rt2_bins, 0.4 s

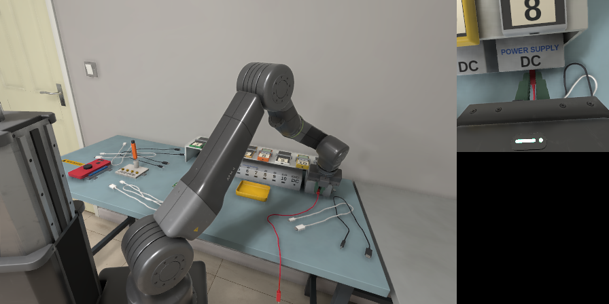R 630 329 37, 18 35 -92, 89 -45 0, 10. Base. Camera 143 -356 505, 15 91 -40, 99 -14 5

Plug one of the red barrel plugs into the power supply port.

0 128 128 128 127 128 128 210 128 128 128
